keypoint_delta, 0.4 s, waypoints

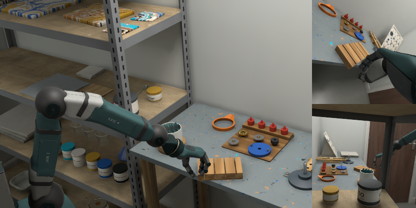R 48 1016 1410, 10 99 3, 96 -10 26, 14, tips 15 32 124, 24 61 125, 7 61 125. Base. Camera 1074, -4 46 89, 100 10 0

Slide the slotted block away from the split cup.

R500507500496501499504500501t500500500i500500500m500500500
